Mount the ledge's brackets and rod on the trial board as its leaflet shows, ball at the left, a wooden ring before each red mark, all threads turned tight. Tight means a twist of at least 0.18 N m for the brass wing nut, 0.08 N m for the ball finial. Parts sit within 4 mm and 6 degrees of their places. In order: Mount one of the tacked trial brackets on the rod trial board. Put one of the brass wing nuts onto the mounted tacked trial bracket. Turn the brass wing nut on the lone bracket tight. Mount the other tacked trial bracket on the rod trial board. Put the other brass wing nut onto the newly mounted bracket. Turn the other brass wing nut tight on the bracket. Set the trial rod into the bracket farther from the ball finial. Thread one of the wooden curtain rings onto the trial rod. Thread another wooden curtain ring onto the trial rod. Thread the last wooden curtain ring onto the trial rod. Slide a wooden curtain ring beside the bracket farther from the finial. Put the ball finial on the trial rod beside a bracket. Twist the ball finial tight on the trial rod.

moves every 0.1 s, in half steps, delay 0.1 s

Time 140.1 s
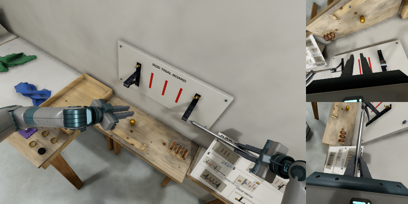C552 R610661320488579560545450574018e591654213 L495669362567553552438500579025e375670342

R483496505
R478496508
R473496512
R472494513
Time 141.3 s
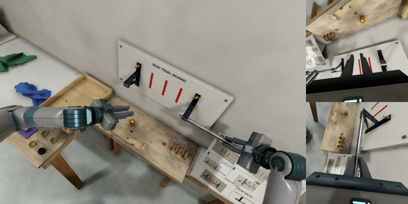C552 R597661327488579561546450574018e588657219 L495669362567553552438500579025e375670342

R400498558
R396498560
R397496561501500498500
R400496558
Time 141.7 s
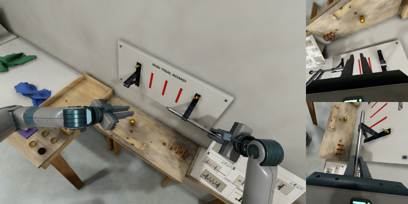C552 R582661337487579561546450574018e583660229 L495669362567553552438500579025e375670342

R406498553
R424498544
R444498532
R468498518
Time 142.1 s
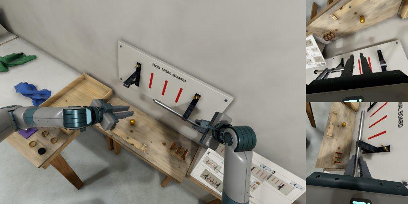C552 R567661346488578561546450573018e577661239 L495669362567553552438500579025e375670342

R484498507500500500532
hold
hold
hold
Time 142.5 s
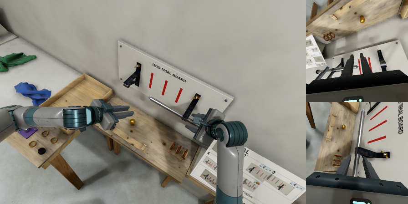C552 R563661349488579561545450574050e575662242 L495669362567553552438500579025e375670342

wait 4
R501500496
hold
hold
R501498496
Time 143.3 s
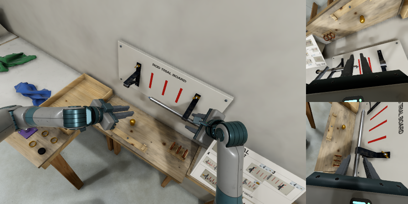C552 R563661348488578561545450574050e575662242 L495669362567553552438500579025e375670342

hold
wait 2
R512498492
R528498481
R554498464
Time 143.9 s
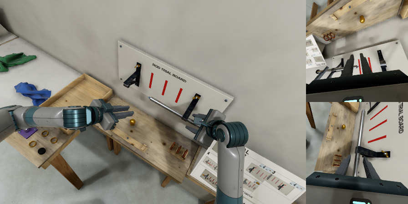C552 R564661348488578561545450574050e575662241 L495669362567553552438500579025e375670342

R578498447
R598498435
R610498429
R610498429
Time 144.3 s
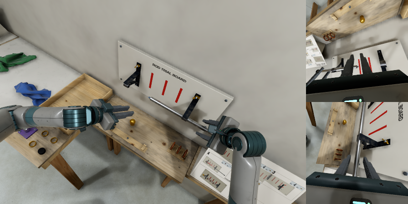C552 R577661340488578561545450574050e580661234 L495669362567553552439500579025e375670342

R604498434
R584498447
R560498461
R534498476
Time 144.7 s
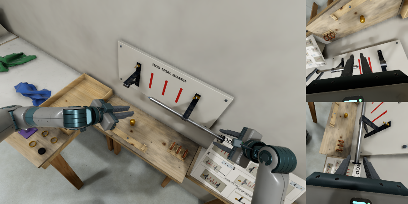C552 R593661330488578561545450574050e585659223 L495669362567553552439500579025e375670342

hold
hold
hold
hold
hold
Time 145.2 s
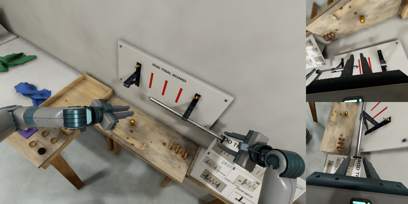C552 R596661328488578561545450574050e587658220 L495669362567553552438500579025e375670342

R497498497
R496498499
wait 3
R497498500
R497500500
R496500502
